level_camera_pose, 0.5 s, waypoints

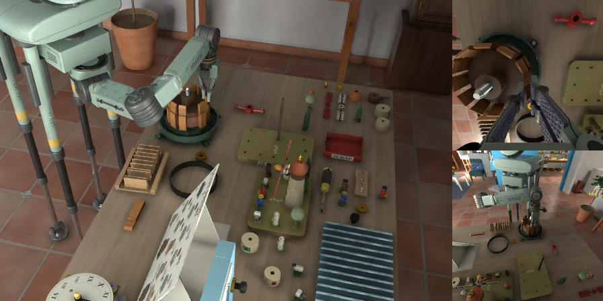R -50 1082 1535, -1 100 1, 98 1 -22, 8. Base. Camera 1251, 1 66 75, 100 -2 0
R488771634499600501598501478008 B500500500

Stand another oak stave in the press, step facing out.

R488776634499600501597502478000
